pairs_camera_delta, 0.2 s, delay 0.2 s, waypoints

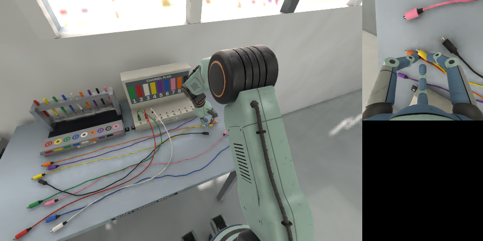R 150 6 806, 41 59 70, -90 37 22, 20, tips 0 -18 147, 16 9 147, -15 9 147. Base. Camera 631, 0 -69 -73

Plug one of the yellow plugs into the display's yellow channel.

position x=+8 y=+13 z=+14 rotation rx=+1.0 ry=+5.8 rz=-5.4 grip=+5 thumb thumb_x=+0 thumb_y=-2 thumb_z=+0 index index_x=+2 index_y=+2 index_z=+0 middle middle_x=-3 middle_y=+2 middle_z=+0 | base forward=+0 left=+0 turn_left=+0.0
